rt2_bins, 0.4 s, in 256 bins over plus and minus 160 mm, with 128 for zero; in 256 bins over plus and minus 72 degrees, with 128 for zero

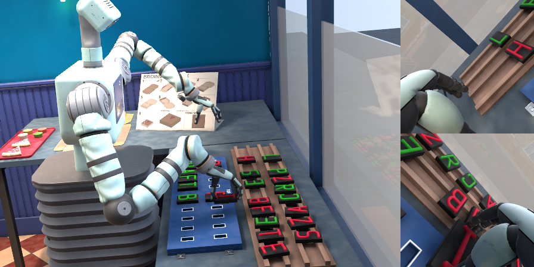R 407 -159 70, 0 -1 -100, 100 -2 0, 68, tips 12 -1 106, 18 79 106, 3 79 105. L 377 421 157, 1 0 -100, -100 0 -1, 81, tips 13 9 104, 18 -87 105, 3 -89 105. Base. Camera 349 -1604 743, 0 95 -30, 100 -2 -8

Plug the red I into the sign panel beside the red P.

0 109 155 121 128 128 129 87 128 128 128 128 128 128 128 128 128 128 128 128 128 128 128 0 128 128 128 128 128 128 128 128 128 128 128 128
